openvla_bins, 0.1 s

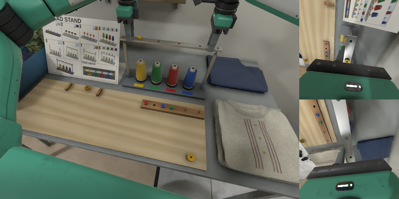R 239 -209 556, -2 64 77, 22 -75 63, 27. L -82 -266 599, -1 64 77, 21 -75 63, 27. Base. Head 15 50. Camera 537, 1 -64 -77

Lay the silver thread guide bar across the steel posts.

128 130 130 128 128 128 0 128 130 131 128 128 128 3 128 128 128 128 128
